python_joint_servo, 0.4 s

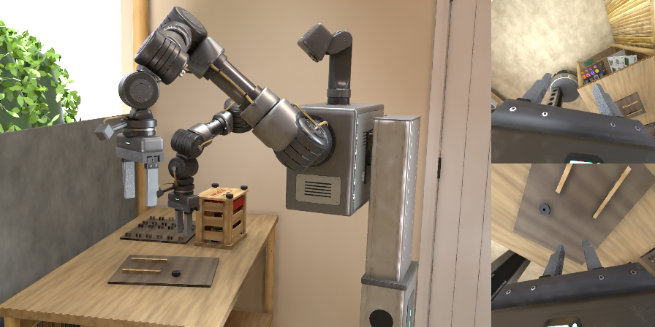R joints 97 -5 -115 76 -67 13 106, 538 5 129, -1 0 -100, 91 -40 -1, 35. L joints 133 12 86 112 65 36 19, 280 611 383, -1 0 -100, 89 -46 -1, 80. Torso joints 779. Base. Camera -362 1524 618, 41 -90 -15, -91 -41 2
right.servo_j([1.689, -0.094, -2.005, 1.320, -1.165, 0.228, 1.849])
right.gripper.move(0.035)
left.servo_j([2.324, 0.211, 1.506, 1.953, 1.135, 0.629, 0.336])
left.gripper.move(0.080)
torso.move(0.779)
base.move(0.000, 0.000, 0.000)

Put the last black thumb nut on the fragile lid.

right.servo_j([1.564, -0.324, -2.072, 1.056, -1.119, 0.240, 1.736])
left.servo_j([2.325, 0.210, 1.506, 1.953, 1.135, 0.630, 0.336])
base.move(0.000, 0.000, 0.001)
